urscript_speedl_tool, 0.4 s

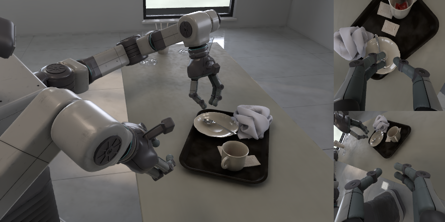R -8 398 479, 38 66 65, 47 47 -75, 26, tips 0 -25 146, 12 18 147, -12 18 147. L 137 470 814, 24 95 -20, -88 12 -46, 16, tips 0 17 146, 12 -16 146, -12 -16 146. Camera 592, 1 53 85, 100 -2 0

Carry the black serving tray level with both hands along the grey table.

speedl(in_tool([0.050, -0.016, 0.145, -0.19, -0.06, 0.48]), a=5) # right
rq_move(228) # right
set_thumb([0.000, 0.007, -0.005]) # right
set_index([0.000, -0.013, -0.005]) # right
set_middle([0.000, -0.013, -0.005]) # right
speedl(in_tool([-0.058, -0.125, -0.010, -0.10, 0.04, -0.65]), a=5) # left
rq_move(222) # left
set_thumb([0.000, 0.000, 0.000]) # left
set_index([0.000, 0.000, 0.000]) # left
set_middle([0.000, 0.000, 0.000]) # left
